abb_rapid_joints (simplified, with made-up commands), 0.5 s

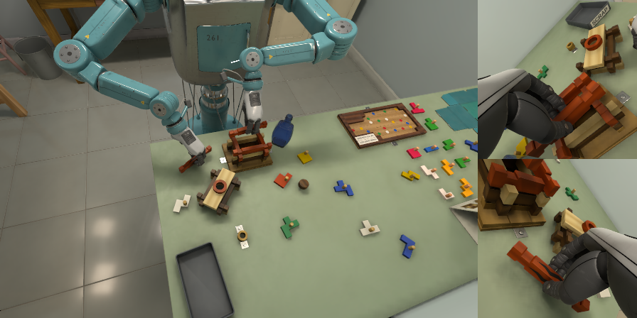R joints 64 54 -77 112 45 -51 35, 497 -187 40, 0 0 -100, 87 50 0, 9, tips 15 34 124, 23 58 125, 6 58 125. L joints 95 16 -99 112 46 -88 101, 473 8 131, 0 0 -100, -100 -1 0, 9, tips 16 -34 125, 24 -59 126, 6 -57 126. Torso joints 274. Base. Camera 942 -229 761, -48 23 -85, 28 95 10
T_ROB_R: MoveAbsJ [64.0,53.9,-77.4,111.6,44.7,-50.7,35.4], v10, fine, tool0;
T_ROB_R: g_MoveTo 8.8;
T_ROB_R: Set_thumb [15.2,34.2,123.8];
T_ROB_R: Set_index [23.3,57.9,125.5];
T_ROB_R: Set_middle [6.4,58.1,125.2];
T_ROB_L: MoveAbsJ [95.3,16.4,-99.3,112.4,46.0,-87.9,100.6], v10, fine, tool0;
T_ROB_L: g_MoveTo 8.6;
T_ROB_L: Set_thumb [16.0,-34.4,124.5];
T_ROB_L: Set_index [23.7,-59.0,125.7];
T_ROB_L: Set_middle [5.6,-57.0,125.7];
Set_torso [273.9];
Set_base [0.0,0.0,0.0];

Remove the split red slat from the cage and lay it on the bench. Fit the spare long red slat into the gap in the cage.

T_ROB_R: MoveAbsJ [63.4,53.7,-77.5,111.0,44.0,-50.0,35.6], v20, fine, tool0;
T_ROB_R: g_MoveTo 0.0;
T_ROB_R: Set_thumb [17.2,49.4,118.5];
T_ROB_R: Set_index [21.9,49.9,122.7];
T_ROB_R: Set_middle [5.4,51.4,122.3];
T_ROB_L: MoveAbsJ [93.7,16.2,-100.5,111.7,43.9,-86.9,101.2], v30, fine, tool0;
T_ROB_L: g_MoveTo 0.0;
T_ROB_L: Set_thumb [16.4,-50.3,119.3];
T_ROB_L: Set_index [22.7,-52.0,122.7];
T_ROB_L: Set_middle [5.7,-47.6,121.5];
Set_base [0.1,-0.1,0.0];
